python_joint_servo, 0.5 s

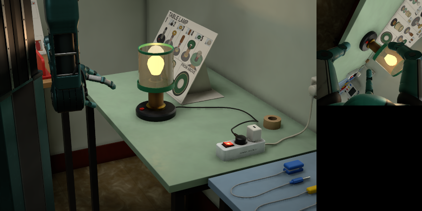R joints -125 -9 124 -16 -109 67, 37 309 931, 50 66 -56, 34 45 83, 102, tips 0 -60 153, 52 30 153, -50 29 153. Torso joints 749. Base. Camera 777 -1230 1605, -30 87 -40, 95 32 0
arm.servo_j([-2.188, -0.161, 2.164, -0.277, -1.906, 1.162])
arm.gripper.move(0.102)
arm.move_thumb(0.000, -0.060, 0.153)
arm.move_index(0.052, 0.030, 0.153)
arm.move_middle(-0.050, 0.029, 0.153)
torso.move(0.749)
base.move(0.000, 0.000, 0.000)

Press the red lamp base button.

arm.servo_j([-2.222, -0.202, 2.194, -0.272, -1.884, 1.122])
arm.gripper.move(0.100)
arm.move_thumb(0.000, -0.059, 0.153)
arm.move_index(0.051, 0.029, 0.153)
